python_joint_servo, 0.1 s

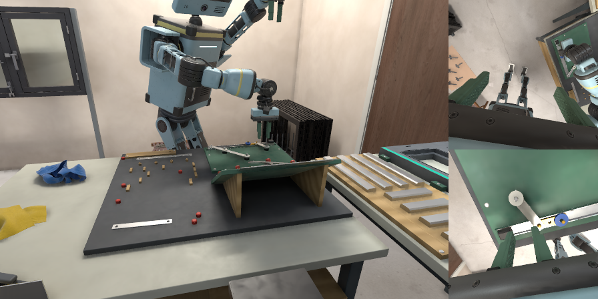R joints 91 35 -91 81 79 -78 100, 541 -218 74, 1 0 -100, -80 -60 -1, 28. L joints 142 0 -87 46 -64 116 -126, 483 17 556, 0 0 -100, 0 -100 0, 110. Torso joints 482. Base. Camera 900 -1250 445, -44 82 -38, 88 47 0
right.servo_j([1.591, 0.609, -1.594, 1.406, 1.385, -1.364, 1.747])
right.gripper.move(0.028)
left.servo_j([2.476, -0.007, -1.518, 0.809, -1.111, 2.016, -2.199])
left.gripper.move(0.110)
torso.move(0.482)
base.move(0.000, 0.000, 0.000)

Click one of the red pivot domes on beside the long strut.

right.servo_j([1.593, 0.769, -1.621, 1.602, 1.386, -1.353, 1.864])
right.gripper.move(0.026)
left.servo_j([2.472, -0.006, -1.519, 0.811, -1.112, 2.015, -2.201])
